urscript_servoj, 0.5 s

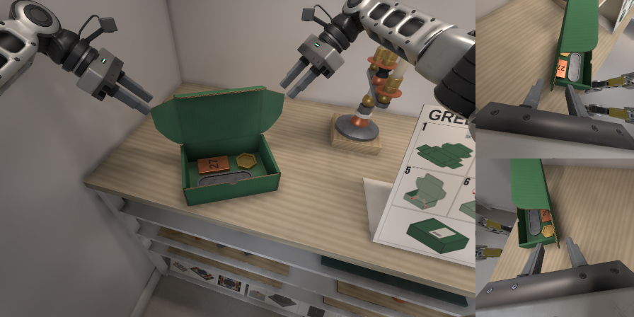R joints 88 35 -80 39 122 -92 -84, 591 -250 212, -1 64 -77, 100 -1 -2, 43. L joints 79 22 -58 50 101 -88 -65, 594 99 213, -2 -64 -77, -100 1 1, 43. Torso joints 468. Base. Head -12 46. Camera 119 -17 483, 68 -14 -72, -21 -98 0
servoj([1.5288, 0.6164, -1.3911, 0.6747, 2.1256, -1.5974, -1.4675]) # right
rq_move(155) # right
servoj([1.3707, 0.3900, -1.0167, 0.8691, 1.7626, -1.5311, -1.1387]) # left
rq_move(154) # left
set_torso([0.468])
set_base([0.000, 0.000, 0.0000])
set_head([-0.2098, 0.8013])

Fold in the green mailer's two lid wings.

servoj([1.4677, 0.5723, -1.3855, 0.6817, 2.1131, -1.5339, -1.4753]) # right
rq_move(254) # right
servoj([1.3318, 0.3462, -1.0683, 0.8562, 1.7646, -1.4456, -1.1391]) # left
rq_move(254) # left
set_base([0.000, 0.000, 0.0002])
set_head([-0.2122, 0.8009])
